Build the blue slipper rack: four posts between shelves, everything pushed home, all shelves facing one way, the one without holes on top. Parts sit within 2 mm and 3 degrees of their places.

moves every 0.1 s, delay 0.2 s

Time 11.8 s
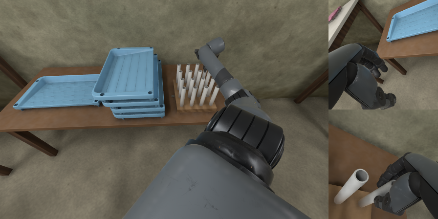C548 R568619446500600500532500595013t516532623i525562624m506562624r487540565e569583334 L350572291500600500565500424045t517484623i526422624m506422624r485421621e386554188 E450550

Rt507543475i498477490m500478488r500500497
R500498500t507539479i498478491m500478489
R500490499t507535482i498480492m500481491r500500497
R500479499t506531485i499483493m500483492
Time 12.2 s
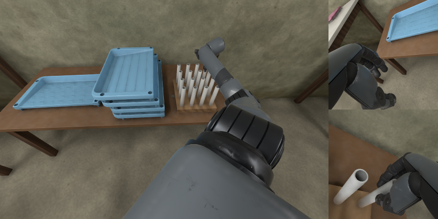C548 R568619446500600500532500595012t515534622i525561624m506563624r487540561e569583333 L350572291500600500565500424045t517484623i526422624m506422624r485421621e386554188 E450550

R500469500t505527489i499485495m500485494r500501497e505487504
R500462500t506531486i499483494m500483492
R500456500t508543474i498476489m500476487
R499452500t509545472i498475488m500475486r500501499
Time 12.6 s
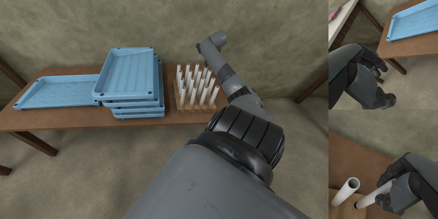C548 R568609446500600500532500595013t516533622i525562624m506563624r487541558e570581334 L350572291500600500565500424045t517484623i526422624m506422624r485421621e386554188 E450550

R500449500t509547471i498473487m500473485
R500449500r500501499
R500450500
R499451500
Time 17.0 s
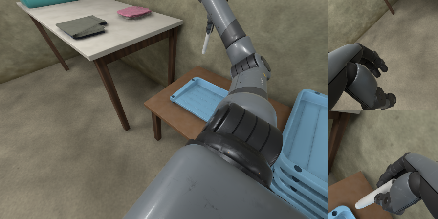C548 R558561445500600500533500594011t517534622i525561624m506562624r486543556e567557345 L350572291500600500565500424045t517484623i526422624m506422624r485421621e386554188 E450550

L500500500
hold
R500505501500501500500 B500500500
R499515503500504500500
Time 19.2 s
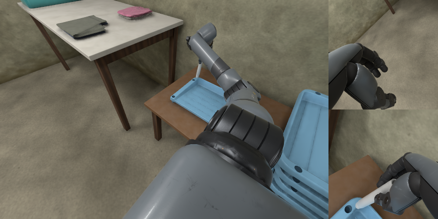C548 R556605447500600500545499589012t517533623i525561624m506562624r486543556e567578338 L350572291500600500565500424045t517484623i526422624m506422624r485421621e386554188 E450550

R491505497
R496506499
R500506501
R502506501
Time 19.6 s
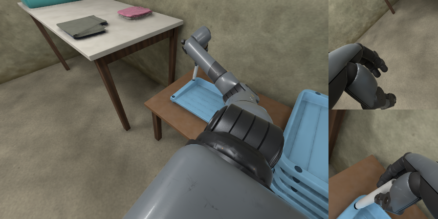C548 R551608445501600501545498589012t517533623i525561624m506562624r486543556e566580337 L350572291500600500565500424045t517484623i526422624m506422624r485421621e386554188 E450550

R502505501t508546472m500472482
R502505500
R501505500
R500507500
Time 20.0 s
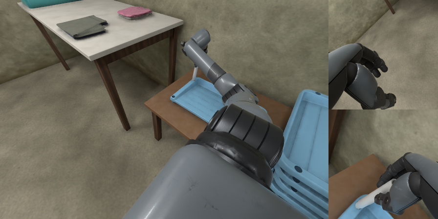C548 R552610445501600501545499589012t517533622i525561624m506562624r486543556e566581337 L350572291500600500565500424045t517484623i526422624m506422624r485421621e386554189 E450550

R500507500
R500504500500500500500
hold
hold
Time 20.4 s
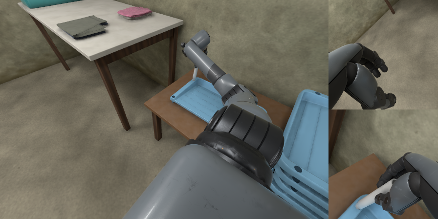C548 R552611445501600501545498589012t516533622i525561624m506562624r486543556e566581337 L350572291500600500565500424045t517484623i526422624m506422624r485421621e386554189 E450550

R500506500t504526490i499486495m500485492
R500510500t500499500i500499500m500499500
R500512499i500501500m500501500
R501514500500500499500t500499500i500502500m500501500
R501513500502500498500t500500499i500502500m500502500
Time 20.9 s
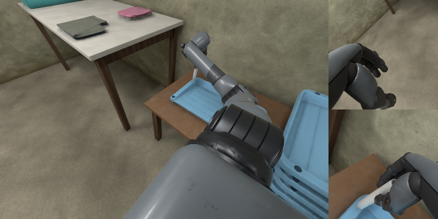C548 R552613445501600502545498589016t516530623i525562624m506563624r486543556e566582337 L350572291500600500565500424045t517484623i526422624m506422624r485421621e386554189 E450550

R500512500505500498500t500499500i500503500m500503500
R500514500507500498500t500492500i501508500m500509500r500499504
R500518500508500497500t501485500i501513500m500512500r500498506
R500517500507500497500t501488500i501509500m500509500r500498507
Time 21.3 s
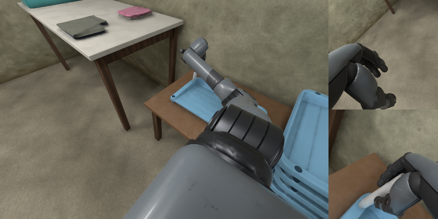C548 R552619446504600508545491589023t516528623i525566624m506567624r487542557e567585334 L350572291500600500565500424045t517484623i526422624m506422624r485421621e386554189 E450550

R500515500505500497500t500494500m500504500r500499505
R501519499t500500501i500501500r500500504
R501521500e501503497
R501521499r500500502
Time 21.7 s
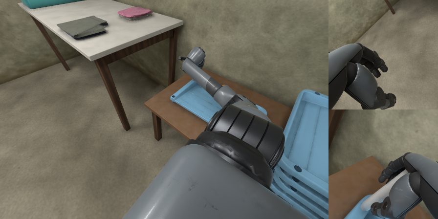C548 R553624446509598516544482588043t517517623i526575624m506576624r487540565e567588331 L350572291500600500565500424045t517484623i526422624m506422624r485421621e386554189 E450550

R501525498
R502526499
hold
hold
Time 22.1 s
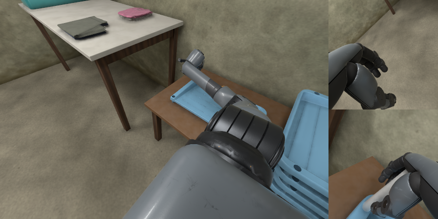C548 R552624448509598518544480587042t517518624i526576624m506576624r487540567e568588333 L350572291500600501565500424045t517484623i526422624m506422624r485421621e386554190 E450550

R502511499
R501496499
R501476501496500501500
R501456501496500502500
R500444499494500503500
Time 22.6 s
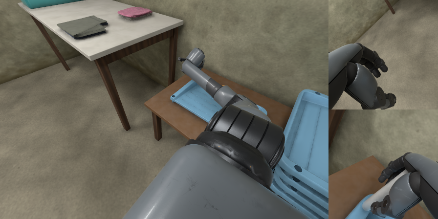C549 R552622446508599515545483588042t517518624i526576624m506576624r487540567e568586332 L350572291500600500565500424045t517484623i526422624m506422624r485421621e385554188 E450550

R500445498492501504500e499474516
R503448494492502504500
R506453487493504504500
R509467478495506503500
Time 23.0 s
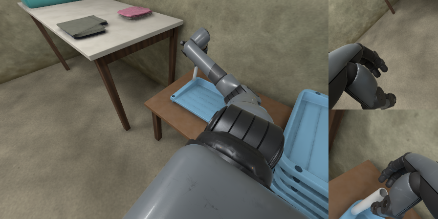C548 R552600445503600506546494589042t517518624i526576624m506576624r487540567e568576338 L350571291500600500565500424045t517484623i526422624m506422624r485421621e386554189 E450550

R511482474498508501500
R508494482
hold
R500501500500501500500
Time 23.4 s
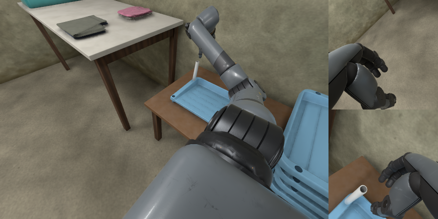C548 R556587436500600500554500584042t517518624i526576624m506576624r487540567e571576336 L350571291500600500565500424045t517484623i526422624m506422624r485421621e386554189 E450550

R500501500
hold
hold
B496500498
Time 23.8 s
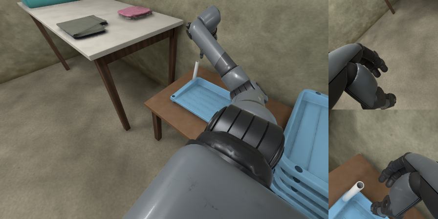C548 R556587435500600500555500584042t517518624i526576624m506576624r487540567e571576336 L350572291500600500565500424045t517484623i526422624m506422624r485421621e386554189 E450550

B490500493
B482500488
R502499499500500500500 B474500484
B467501481
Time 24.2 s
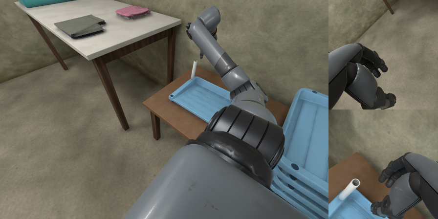C548 R556587435500600500555500584042t517518624i526576624m506576624r487540567e572576336 L350572291500600500565500424045t517484623i526422624m506422624r485421621e386554188 E450550

B460501477
L501499500 B454501474
B449501471
R501499499 B444501466
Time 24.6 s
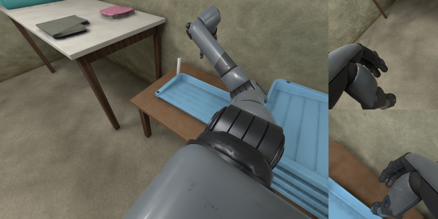C548 R556588435501600500555500584042t517518624i526576624m506576624r487540567e572576336 L350572291500600500565500424045t517484623i526422624m506422624r485421621e386554188 E450550

B439502462
B435502460
R502499499 B432503458
B430503458
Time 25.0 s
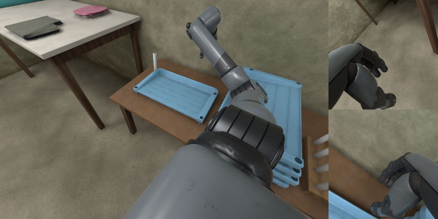C548 R556588435500600500555500584042t517518624i526576624m506576624r487540567e571576336 L350572291500600500565500424045t517484623i526422624m506422624r485421621e386554189 E450550

L500500500 B429503457
B429503458
B429503458
B429503458
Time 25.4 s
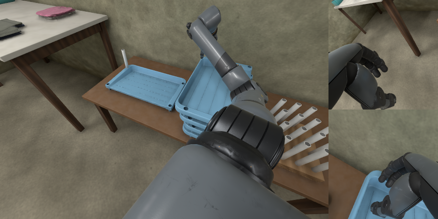C548 R556587435500600500555500584042t517518624i526576624m506576624r487540567e571576336 L350571291500600500565500424045t517484623i526422624m506422624r485421621e385554189 E450550

B431503459
B434503460
R499500500 B438502463
B442502466
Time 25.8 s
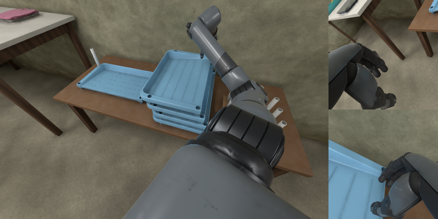C548 R556587435500600500555500584042t517518624i526576624m506576624r487540567e571576336 L350571291500600500565500424045t517484623i526422624m506422624r485421621e385554189 E450550

B446502468
B451502470
B457501475
B464501480
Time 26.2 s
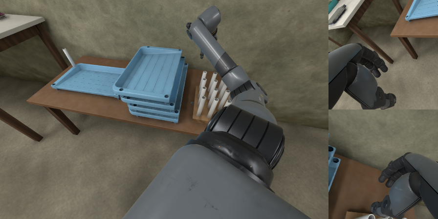C548 R556587435500600500555500584042t517518624i526576624m506576624r487540567e571576336 L350571291500600500565500424045t517484623i526422624m506422624r485421621e385554189 E450550

R498500500 L498501499 B471501483
R497500501 B478501486
B486501492
L499501500 B494500497
